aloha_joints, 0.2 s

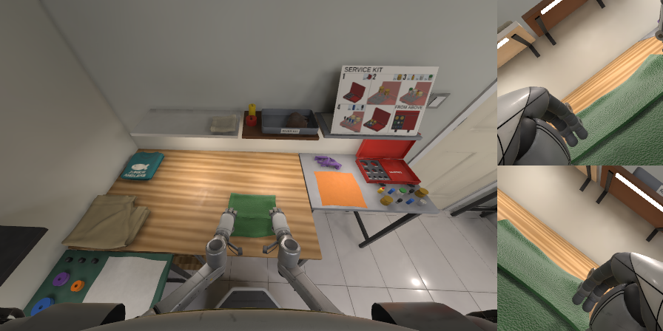R joints -11 13 -36 84 -65 -28 82, 485 -124 29, 42 3 -91, 91 5 42, 42, tips 14 22 134, 25 81 135, 7 81 136, -11 82 131. L joints -6 15 -46 83 -64 -32 87, 482 79 29, 42 -6 -91, -90 12 -42, 43, tips 14 -22 134, 24 -81 135, 6 -81 135, -11 -81 132. Torso joints 930. Base. Head 0 48. Camera 129 0 847, 67 0 -74, 0 -100 0
[-0.101, 0.266, -0.795, 1.450, -1.120, -0.566, 1.514, 0.42, 0.014, -0.022, 0.134, 0.024, -0.081, 0.135, 0.006, -0.081, 0.135, -0.011, -0.081, 0.132, -0.185, 0.220, -0.630, 1.472, -1.133, -0.481, 1.437, 0.41, 0.014, 0.022, 0.134, 0.025, 0.081, 0.135, 0.007, 0.081, 0.136, -0.011, 0.082, 0.131, 0.930, 0.000, 0.000, 0.000, -0.002, 0.839]

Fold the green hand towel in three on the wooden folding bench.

[-0.112, 0.266, -0.792, 1.447, -1.157, -0.559, 1.543, 0.44, 0.013, -0.019, 0.134, 0.024, -0.081, 0.135, 0.006, -0.081, 0.135, -0.011, -0.081, 0.132, -0.197, 0.215, -0.622, 1.463, -1.184, -0.468, 1.476, 0.45, 0.013, 0.019, 0.135, 0.025, 0.081, 0.135, 0.007, 0.081, 0.136, -0.011, 0.081, 0.131, 0.930, 0.000, 0.000, 0.000, -0.001, 0.839]
